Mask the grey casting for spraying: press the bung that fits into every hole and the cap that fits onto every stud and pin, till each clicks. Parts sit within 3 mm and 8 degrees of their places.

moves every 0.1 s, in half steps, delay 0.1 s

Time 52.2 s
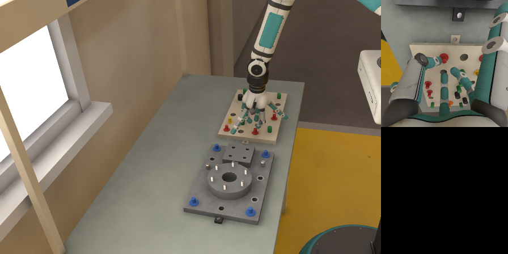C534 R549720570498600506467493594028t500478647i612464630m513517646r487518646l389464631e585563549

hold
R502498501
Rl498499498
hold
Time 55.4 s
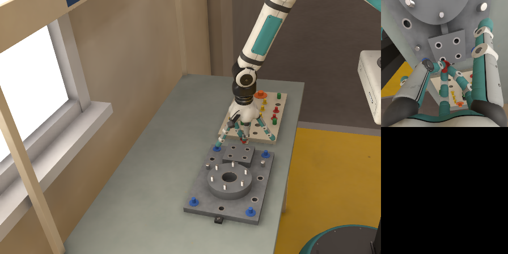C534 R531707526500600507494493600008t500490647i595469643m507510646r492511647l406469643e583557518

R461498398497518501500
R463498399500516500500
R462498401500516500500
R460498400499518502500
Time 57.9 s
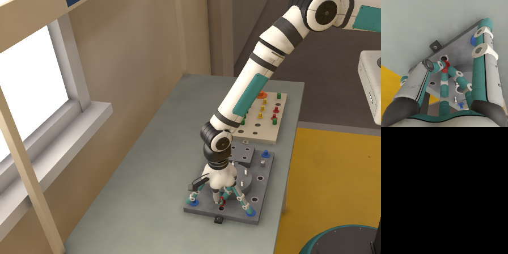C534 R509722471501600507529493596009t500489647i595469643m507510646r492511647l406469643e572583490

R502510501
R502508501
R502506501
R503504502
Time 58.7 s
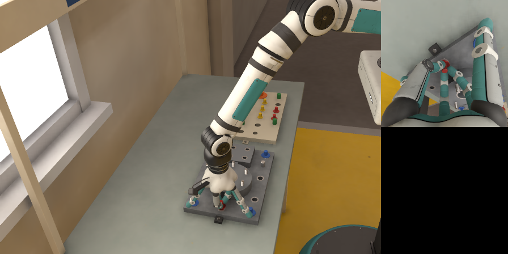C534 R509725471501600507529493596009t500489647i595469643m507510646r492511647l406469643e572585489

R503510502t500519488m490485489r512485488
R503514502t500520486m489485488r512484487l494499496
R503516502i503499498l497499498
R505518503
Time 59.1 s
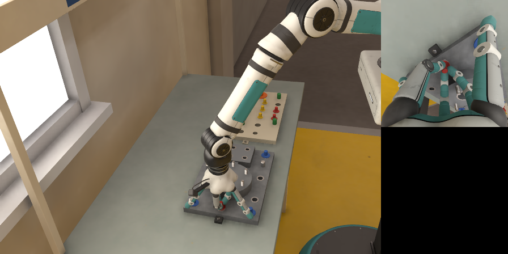C534 R508726471501600507529493596007t500490646i599468641m508509646r493510646l402468641e571587489

R505522503t500519487r511485489
R507524504t500520486
R507528504
hold
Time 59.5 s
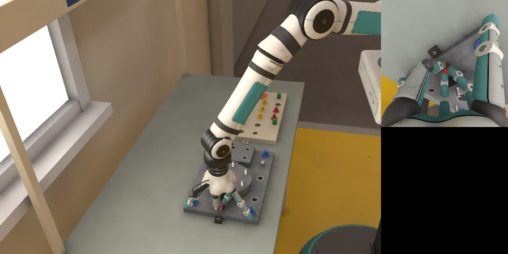C534 R509728470501600506529494596007t500491645i600467640m507510645r492511646l400467640e571588489

hold
R504510505
R504500505
R503496504
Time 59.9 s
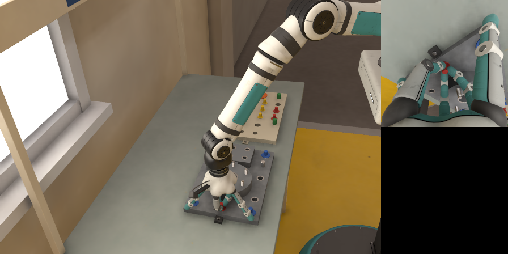C534 R509727470501600507529493596007t500491645i600467640m507510645r492511646l400467640e571588489

R503494504
R503492504
hold
hold
R503496504t500511494m494492495r506492495
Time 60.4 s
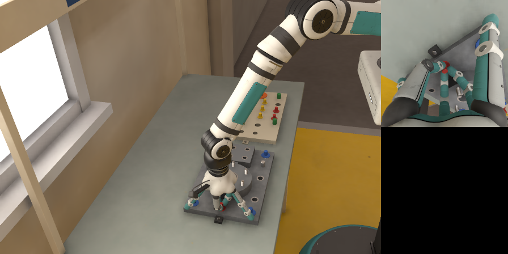C534 R509727471501600507529493596008t500490646i600467640m508510646r492511646l400467640e571587489

R503498504t500501500m499500500r500499500
Rt500499500m500501500r500501500
R502496501
R502486501t500500498m500501499r500501499
R503472504t500500499m501501499r499501499
R503452506t500496499i501500499m503504499r497504499l499500499
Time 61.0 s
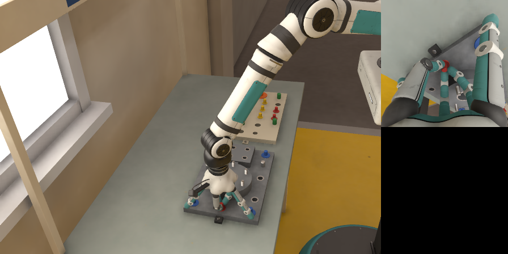C534 R509724471501600507529493596012t500487646i600467640m508511646r491512646l400467640e572585490

R504436514500498500500t500490500i506498495m505507501r495506500l494498495
R507434541500496500500t500491501i505498496m504506502r497505501l495498496
R510446572498492499500i512496490m503503501r498503501l488496490
R512468594498492499500
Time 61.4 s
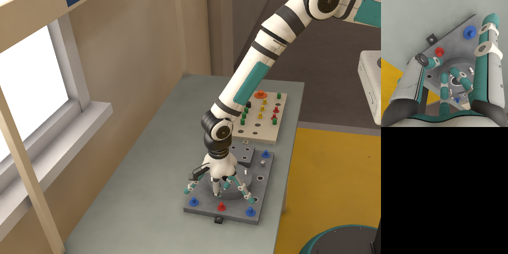C534 R510712479501600506525494597027t500478646i603466638m513517647r487517646l398466638e575573495

R514488606500492500500m500501500l492498493
R514498611503492499500i507498494
R515498609501492498500i506498494
R515498609500492500500i504499496
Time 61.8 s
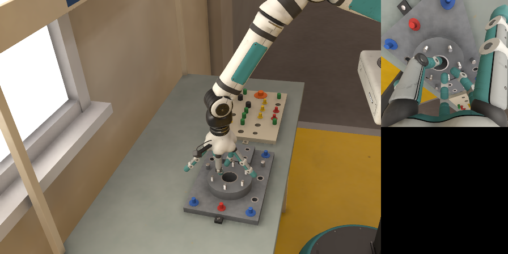C534 R512710503501600506519494598028t500478647i610464631m513518646r487518646l394466635e575568507

R516498610502492501500i503499497
R515498612502492501500i502500498
R515498609501490498500
R515498609501492498500i503499497
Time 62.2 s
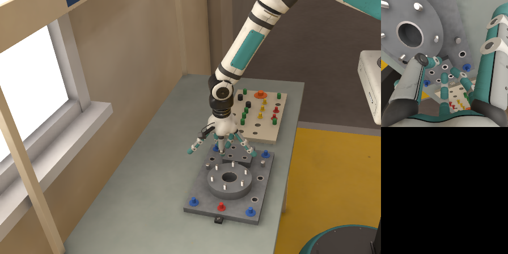C534 R515710527501600506513494599028t500478647i610464632m512518646r487518646l394466635e576566520

R515498609502492501500
R515498612502492501500
R515498612500492500500
R515498609500492500500i503499497
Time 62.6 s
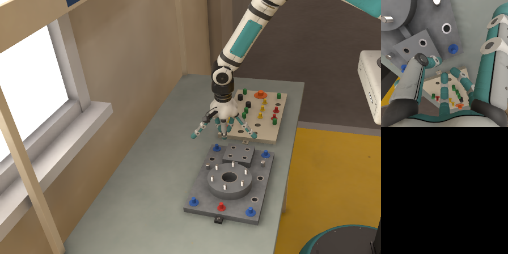C534 R518710551500600506507494600028t500478647i611464631m512518646r487518646l394466635e578566534

R515500609503492499500
R515502605503492499500
R513508596500492500500
R510524572500492500500
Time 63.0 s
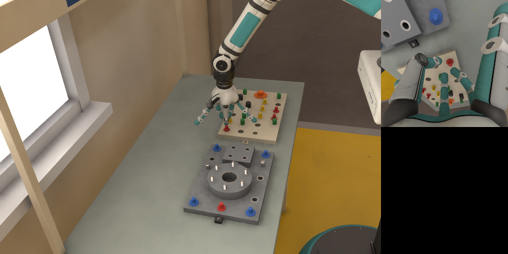C534 R520711573500600506500494600028t500478647i611464630m512518646r487518646l394466635e580569546

R508540543
R504538518502498501500
R502526505
R502512501
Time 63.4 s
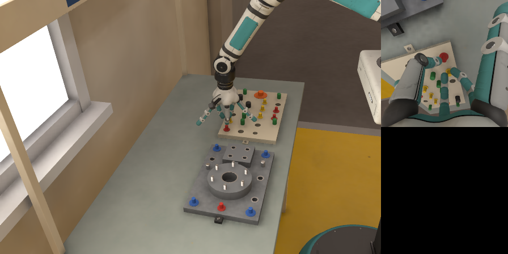C534 R521719579500600507498493600028t500478647i612464630m512518646r487518646l394466635e578575550

R503502499
hold
hold
hold
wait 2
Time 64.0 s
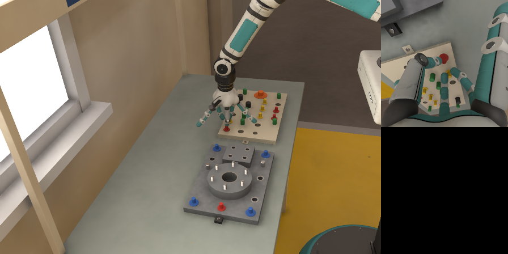C534 R521720579500600507498493600028t500478647i612464630m512518646r487518646l394466635e578576550

R503498499
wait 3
R501514498t500504500i501500499m499497500r502497500l493498494
R501528498t500505500m498496500r503496500
R503532499t500505500l494498494
R502524501t500505500m497496500r503496500
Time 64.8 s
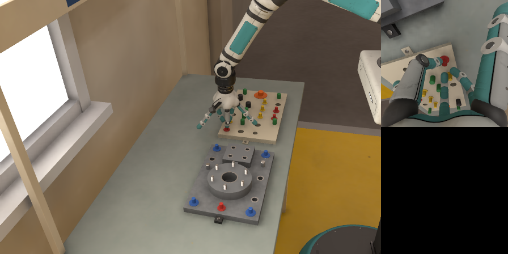C534 R521724579500600507498493600022t500482647i611464631m511516647r489515647l389464631e576579550

R502516501t500505500m497496500r503496500
R502508501t500505500m497496500r503496500
Rt500505500m497496500r503496500
R503500499t500502500m497496500r503495500
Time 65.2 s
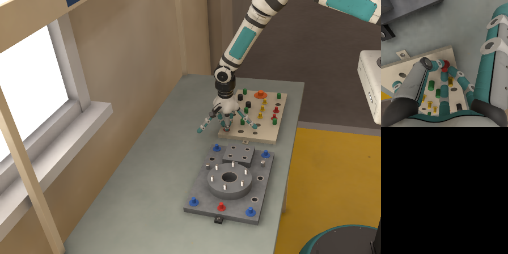C534 R521727579500600507498493600011t500487647i610464632m508511647r492511647l391465633e575581551

Rt500502499m499499499r501498499
Rt500505497m498497497r503496497l497499497
Rt500508495i498500501m496495496r505494495l500499500
R502494501t500509495i495502504m496494496l503501503
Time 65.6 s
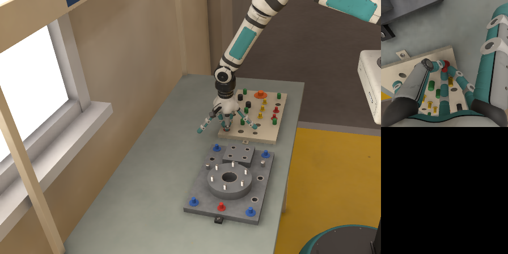C534 R521727579500600507498493600009t500488647i610464632m508511647r492511647l392465633e575581551

R502488501i493502505l505502504
R503480499t500507496i495502504l506502505
R502470497500498500500r504493496
R501446489500496500500i500500499l505501503
